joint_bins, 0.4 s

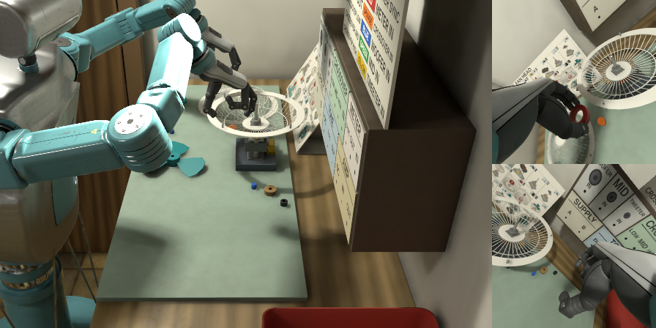R joints 116 12 -73 93 67 -99 72, 548 5 1057, 0 -1 -100, 100 8 0, 40, tips 15 9 115, 15 84 117, 6 44 74. L joints 90 71 -51 120 70 -92 49, 514 346 1003, 0 0 -100, -99 -12 0, 39, tips 15 -19 125, 24 -73 125, 6 -74 126. Torso joints 192. Base. Camera 573 -1144 1671, 1 84 -54, 100 -1 1

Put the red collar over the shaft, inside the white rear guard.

128 128 128 128 128 128 128 104 128 128 128 128 128 128 128 128 128 142 68 120 90 115 122 110 63 128 128 128 128 128 128 128 128 128 128 128 128 128
